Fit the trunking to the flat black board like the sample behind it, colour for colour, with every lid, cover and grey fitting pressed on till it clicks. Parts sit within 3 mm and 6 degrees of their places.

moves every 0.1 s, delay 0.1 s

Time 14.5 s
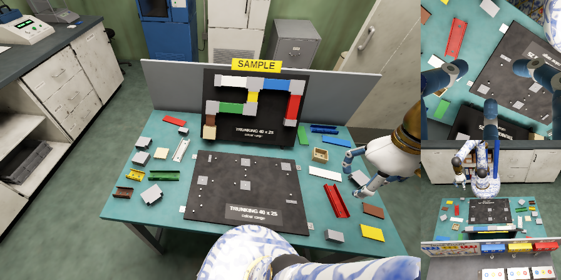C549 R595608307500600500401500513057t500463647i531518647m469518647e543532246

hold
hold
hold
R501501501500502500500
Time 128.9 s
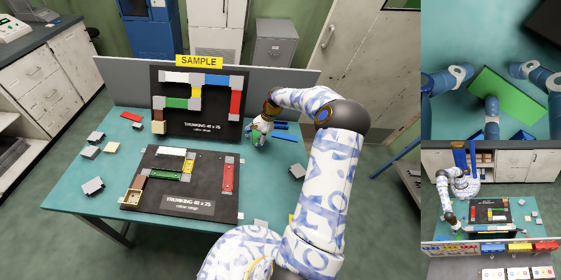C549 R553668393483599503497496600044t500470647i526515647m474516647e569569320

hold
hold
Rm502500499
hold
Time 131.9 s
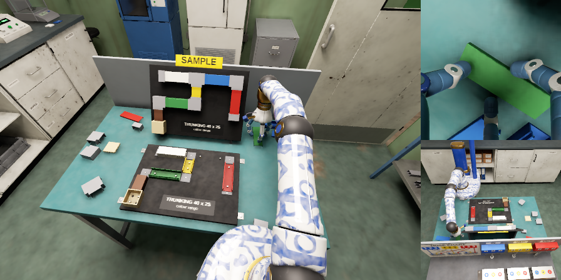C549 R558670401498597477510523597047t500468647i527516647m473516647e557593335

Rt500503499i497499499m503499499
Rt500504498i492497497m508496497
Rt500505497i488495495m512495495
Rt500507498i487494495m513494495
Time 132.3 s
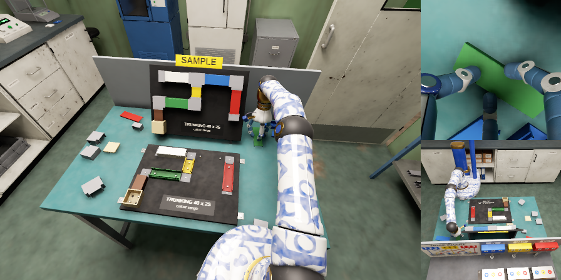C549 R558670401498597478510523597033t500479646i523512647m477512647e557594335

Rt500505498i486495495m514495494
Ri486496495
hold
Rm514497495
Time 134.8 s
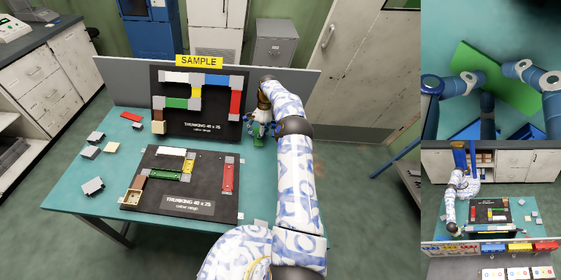C549 R558669401498597477510523597026t500486643i523508646m477508647e557593335

R499472478500493500500
R495475463500488500500
R488482453499483500500e507445466
R472488456499480500500
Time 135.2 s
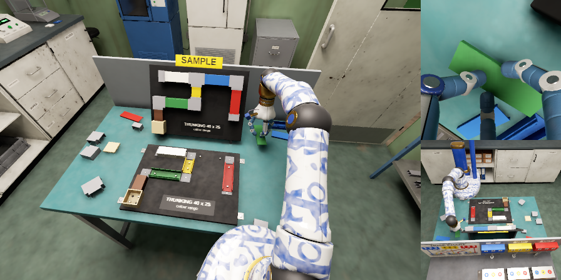C549 R557658392501598478499522598026t500486643i523508646m477508647e559575327

R457493465499479500500
R449497472499479500500
R447499475499480501500
R446499477499480501500
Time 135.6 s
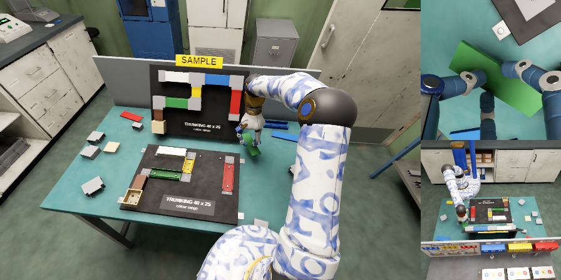C549 R541654375508598480470522593026t500486643i523508646m477508647e554559316

R444500478499479500500
R445500479499479500500
R445500480499479500500
R444500481500480500500
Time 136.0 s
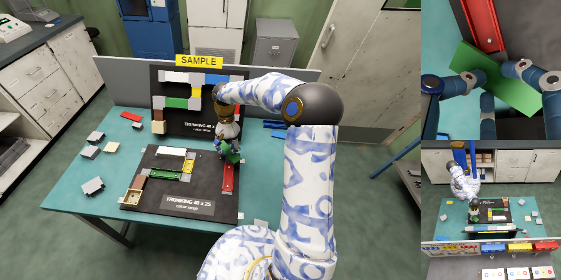C549 R518654365514597483442522578026t500486643i523508646m477508647e544555313

R444500482500480500500
R444500482500479501500e476506503
R444500483500479501500e475508504
R444499484500479500500e471510504
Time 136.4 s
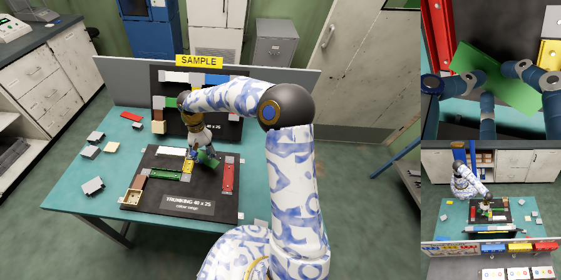C549 R493654357519597488421522557026t500486643i523508646m477508647e533556314

R445500484500480500500
R448500485500482501500
R455501487500484501500
R463505489500486500500
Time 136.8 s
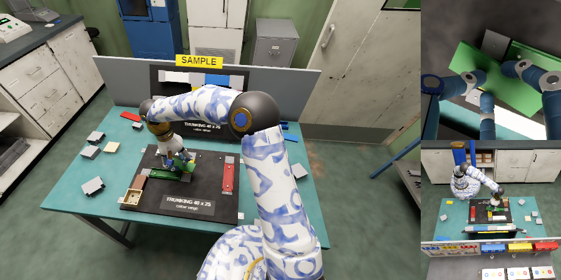C549 R470654351522597494407522531026t500486643i523508646m477508647e520561315

R471509492500489500500
R483512496500494501500
R495513499
R500508500
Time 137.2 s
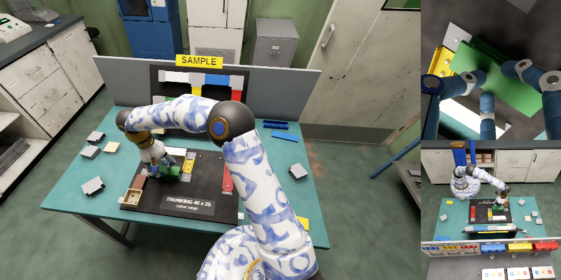C549 R457658347522597497404523515026t500486643i523508646m477508647e511567316

hold
hold
hold
hold
hold
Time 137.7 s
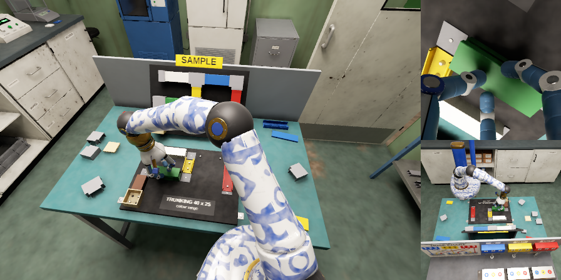C549 R457660347522598497404522515026t500486643i523508646m477508647e511567316

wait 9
R500502499500499500500
R500503499
R500504500500499500500
R500504500
R500504500
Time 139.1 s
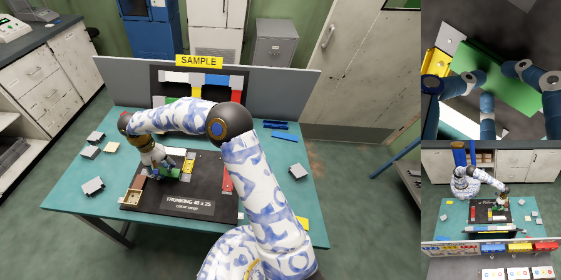C549 R457661347522598497403522514026t500486643i523508646m477508647e510568316

R500505500
R500507500
R501511500
R501514500
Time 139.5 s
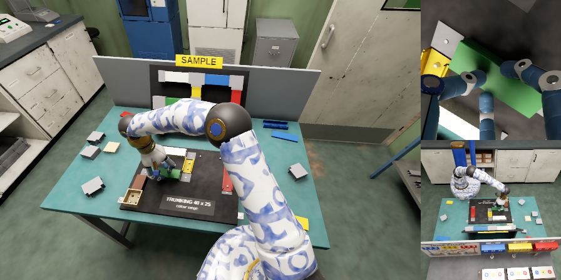C549 R456663347521598498403522514026t500486643i523507646m476507646e510569317

R502515500
hold
Rt500497502i491504500m511504499
R503506500
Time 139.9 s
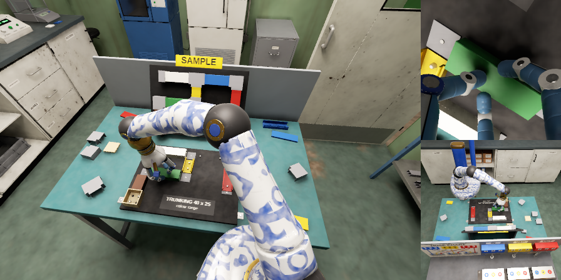C549 R456664348521598498403521514025t500486643i523504644m476504645e509569317

R503500500i491504499
R502497500
R501496500
Ri490501498m511500497
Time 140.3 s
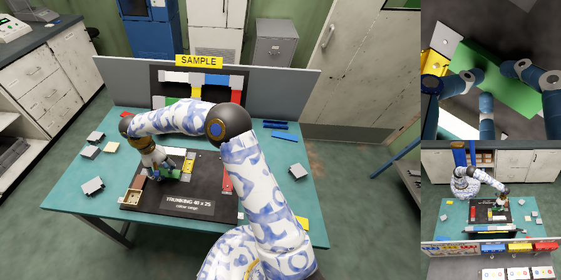C549 R456663347522598498403522514028t500483645i523507646m476507646e510568317

R500498500t500501499i489499497m512499496
Rt500502499i488498496m513498495
Rt500503499i486497495m514497495
Rt500502499
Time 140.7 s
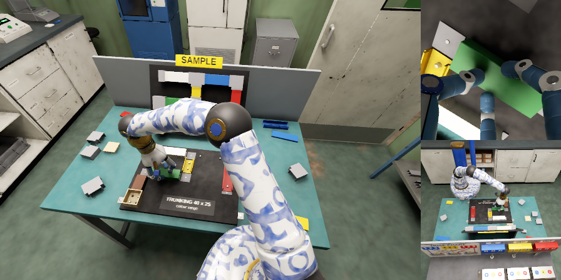C549 R457662347522598497403522514028t500484644i523508647m477508647e510568316

hold
hold
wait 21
R500498500
R500497500
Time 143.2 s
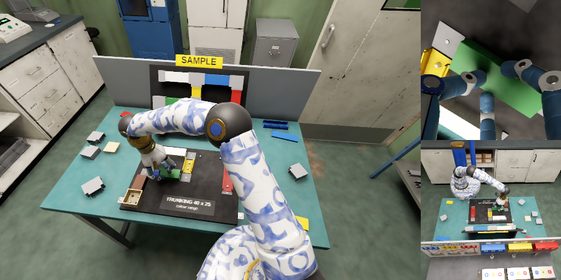C549 R457662347522598497403522514026t500486643i523508647m477508647e510568316

hold
hold
hold
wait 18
R500502500t500499500i488497495m513497495
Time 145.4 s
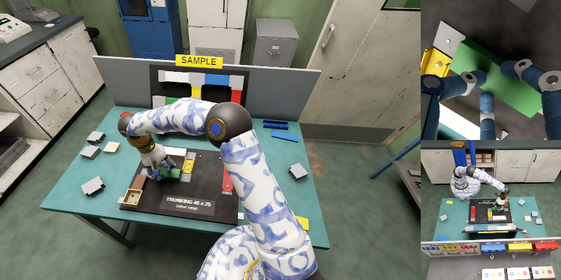C549 R457662347522598497403522514026t500486643i523507646m477508647e510568316

R500504500t500493501i494500497m506500497
R500503500t500485503i502505499m498505499
Rt500483503i506507500m494507500
R500499500i507508501m493508501
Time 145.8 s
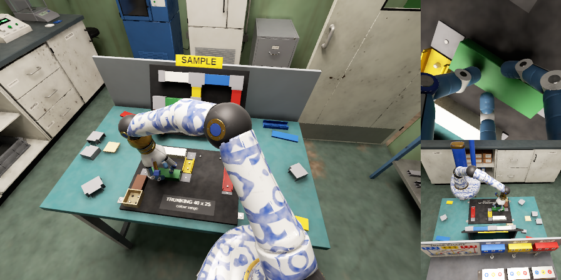C549 R457663347522598497403522514034t500476645i524509645m476509646e510568317

R500497500i505508501m495508501
R501492500i502504500m498504500
R502487500i500502500m500501500
R506484502501501501500
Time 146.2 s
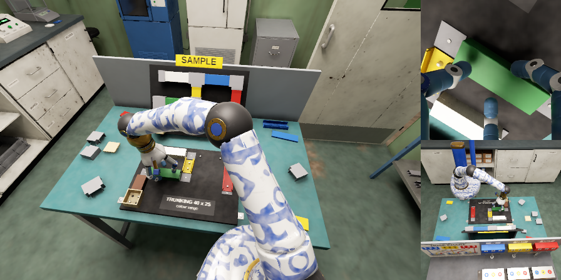C549 R457661347522598498403522514051t500467646i529517646m471517647e510568316

R515483505501502502500
R530487511503503504500e531481497
R544494517505503506500
R553498521506504507500
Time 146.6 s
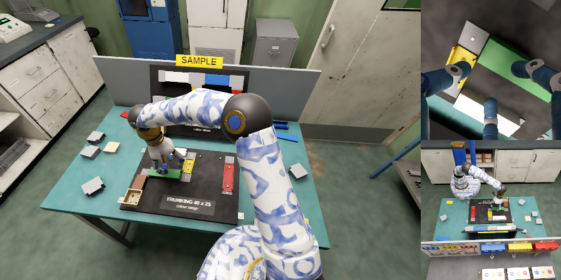C549 R466655351517599501403517518051t500467646i529517646m471517647e518561314

R556499521506505508500
R556499522506505508500
R557499523506505507500
R556500523507505507500
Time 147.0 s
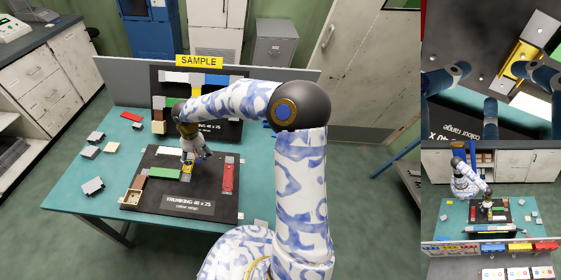C549 R490655361506599510403503525051t500467646i529517646m471517647e536551309

R556500523508505507500
R555499524508505507500
R555500525507505507500
R554500526508505506500e532502494
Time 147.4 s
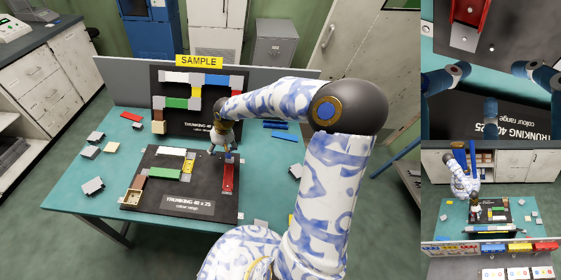C549 R513654372496598521406489533051t500467646i529517646m471517647e550547302

R554501526508505506500
R554501527508504506500
R553501529509505505500
R551500530510505505500
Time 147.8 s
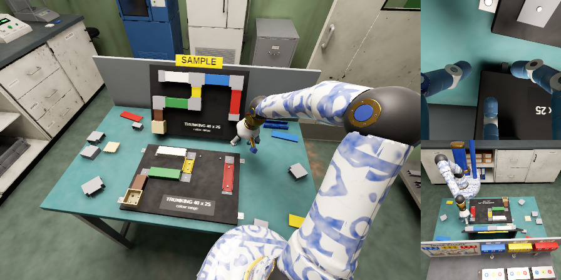C549 R537655384489594533410476537051t500467646i529517646m471516647e565549300

R550500531510505505500
R549501534509505505500
R546501537509505505500
R544501539510505505500
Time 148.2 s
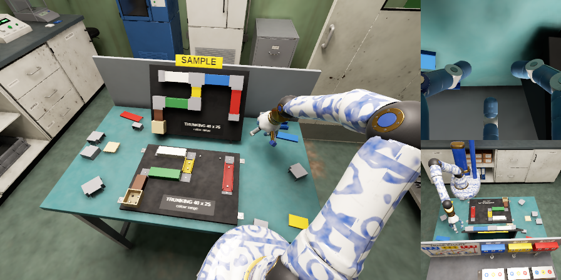C549 R558655399485587546416464540051t500467646i529517646m471516647e579556301

R542501539510505504500
R539502537510505503500
R533503534509504503500
R526506529507504503500
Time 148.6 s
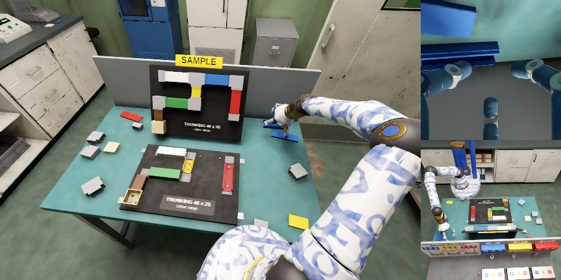C549 R577655416483579559421454540051t500467646i529517646m471516647e591569305

R520511522506503502500
R509514512
R502514504
R499509501
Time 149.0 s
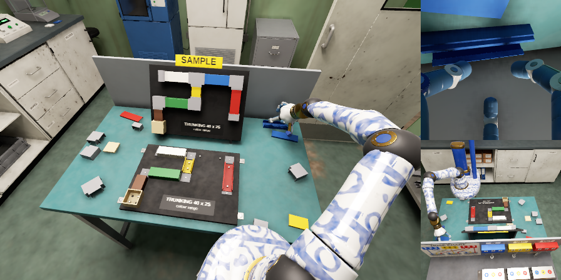C549 R584659423483575564424449539051t500467646i529517646m471516647e596579308

hold
hold
hold
R499500500
hold
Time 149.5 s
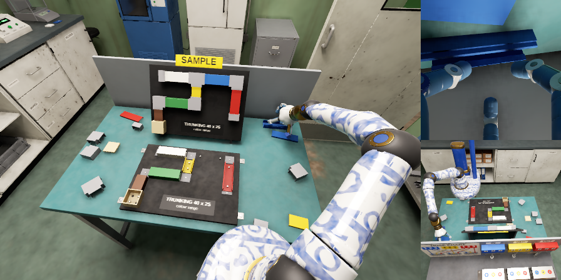C549 R584661424484574565423449539051t500467646i529517646m471516647e596580309

R499500500
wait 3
R499496500t500505500i496497500m505498500
R499494500500501500500t500511500i491495500m510495500
R499496501t500512500i490494500m510494500
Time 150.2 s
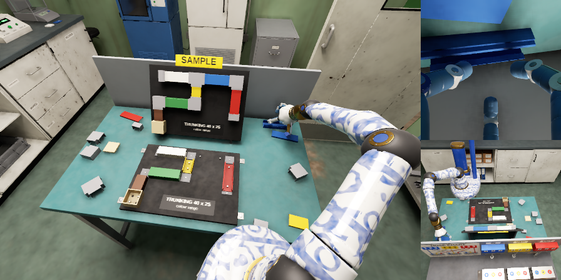C549 R583660424484574565424449539046t500470646i527516646m473516647e596580309

Rt500512500i490494500m510494500
R499501501t500511500i490494500m510494500
R499502501t500505500i494497500m505497500
R500502502t500504500i496498500m505497500
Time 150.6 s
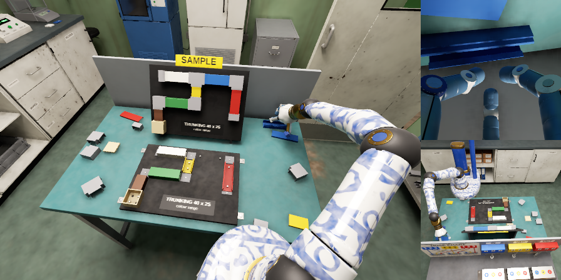C549 R583660424484575565424449540018t500485647i515509647m485509647e595579310

R500502503t500502499i498499499m503498499
R499502502t500505498i494496497m507496497
R499503502t500501500i499499500m502499500
R500503502t500503499i496498498m504498498
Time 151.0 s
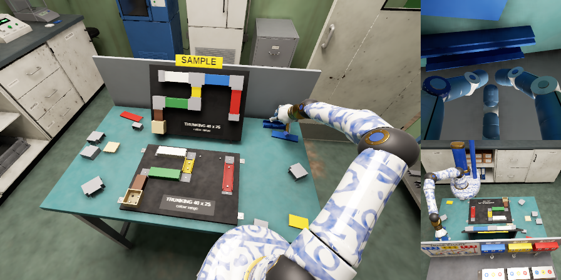C549 R583661425484575565424449540007t500489645i511506645m490505645e595580311

R500502502t500498501i501501501m498501501
R499502502i501500501
R499502502
R500502503
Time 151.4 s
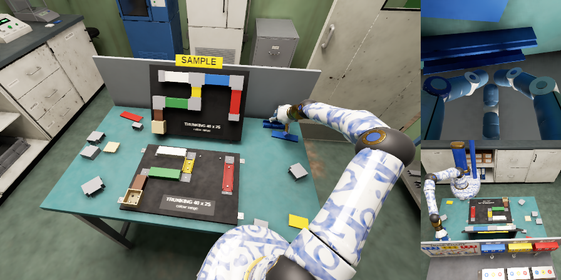C549 R583662426484575565424449540009t500487646i511506646m490506646e594582312

R499502504
R499503502
R500504500
R500503500
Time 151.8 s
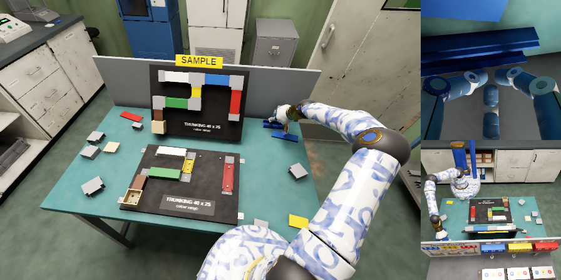C549 R582664427484575565424449540010t500487646i512506646m489506646e594583313

hold
hold
Rt500499501
hold
R500501500t500498501
R500502500t500498501
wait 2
R498502500t500496502
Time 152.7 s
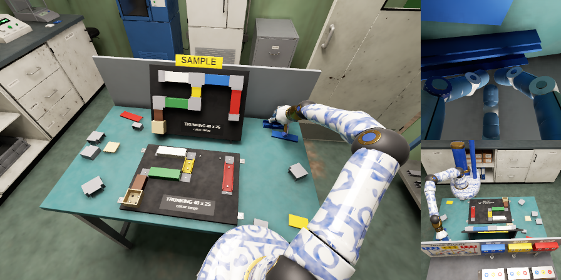C549 R582664427484574565424449540009t500489646i512506646m489506646e594583313

R496502500
R492502500
R489502501t500495502
R486502501
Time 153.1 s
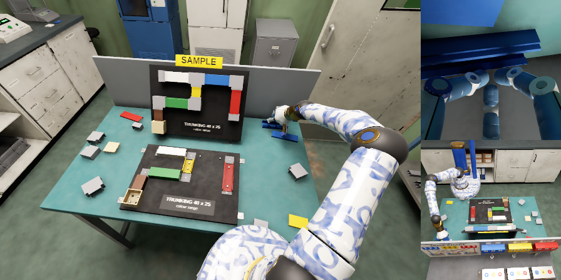C549 R580664427484574565424449540009t500489646i512506646m489506646e593583313

R483501501500500500500t500495502
R481501500t500495502
R479502500
R479500500t500501499
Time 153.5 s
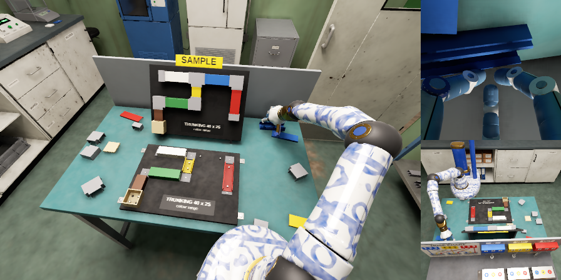C549 R573665427484574565424449540012t500484648i512506646m489506646e589580315

R478499498t500503499
R478499497
R480499496
R482499494
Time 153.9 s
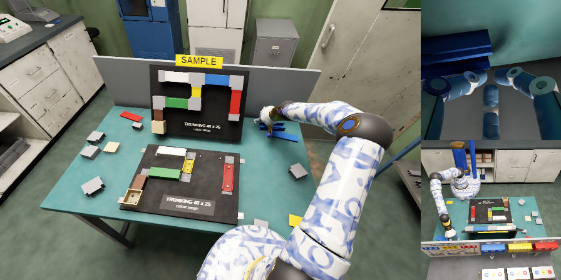C549 R563665427484574565424449540010t500487647i512506646m489506646e583576317

R485499493
R489500492500500500500
R492499492
R496500493
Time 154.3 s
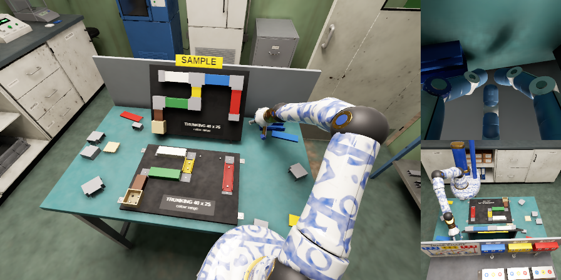C549 R558665423484574565424449540010t500487647i512506646m489506646e577571317

R497499496
R499497498
R500494499
hold
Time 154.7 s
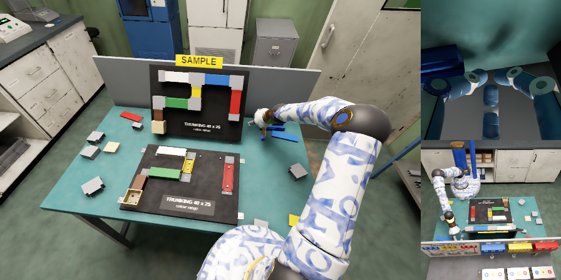C549 R557664422484574565424449540010t500487647i512506646m489506646e576569316

R500498500
hold
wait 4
R501499500
hold
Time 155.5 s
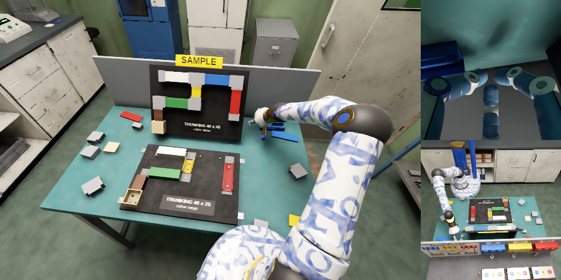C549 R557663422484574565424449540010t500487647i512506646m489506646e576569316

hold
hold
R500491500499502500500t500494499i505503500m494503500
R502483500497505500500t500489499i509506500m490506500
R507483500491513500500t500484500i513508500m486508500
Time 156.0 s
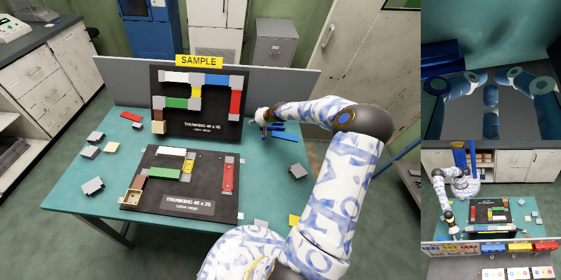C549 R557661422485575565424449541012t500486647i512507646m488507646e576568315

R511488501486521500500t500483500i515509500m484509500
R512491502484525501500t500483500i516510500m483510500
R513494502484526502500t500487500i513508500m487508500
R514497501483526504500
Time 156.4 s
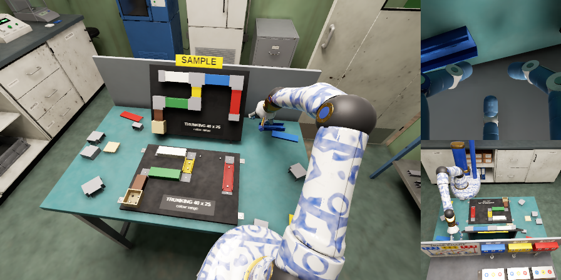C549 R562656422499585552439458568051t500465646i528517646m471516646e565564317

R515498501483527505500
R515501502484526506500
R515503502486525507500
R513507501487524508500
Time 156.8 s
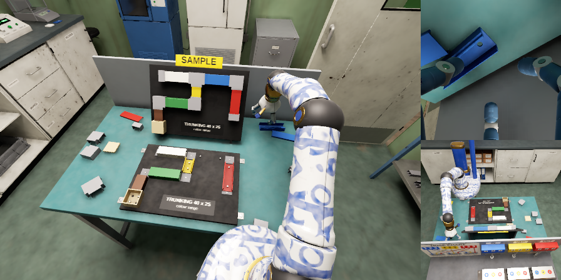C549 R569656422507596527474475593068t500458646i536521646m464521646e560574326

R511511501489522508500
R507514500493513505500
R503514499
R500508499
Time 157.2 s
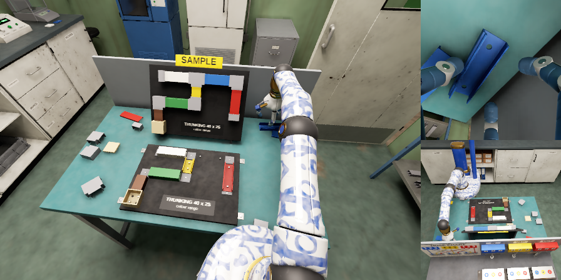C549 R573660421502599510505490599069t500458646i536521646m463521646e559595334

R500503500
hold
hold
R501503501
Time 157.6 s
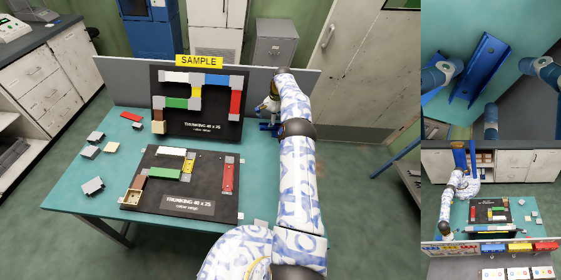C549 R573663421502599510505490599069t500458646i536521646m463521646e559596335

R502508501500501500500
R501514501
R500516500
R500514500
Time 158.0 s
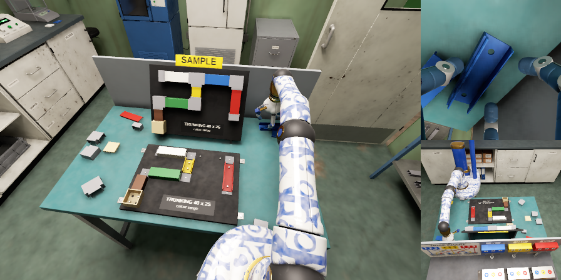C549 R574666422502599510506490599069t500458646i536521646m463521646e560598335

R501508500
R500503500
hold
hold
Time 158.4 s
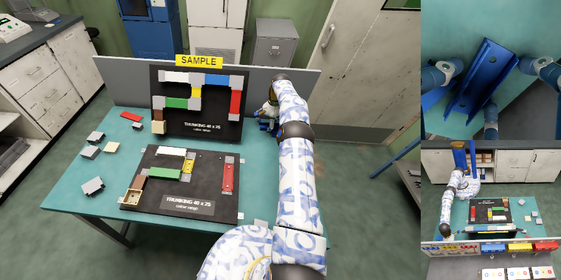C549 R574670422502600510506490599069t500458646i536521646m463521646e560599336

hold
R500500500t500505500i496497500m504497500
R500501500t500511500i491494500m509494500
Rt500512500i490494500m510494500
Rt500507500i494496500m506496500
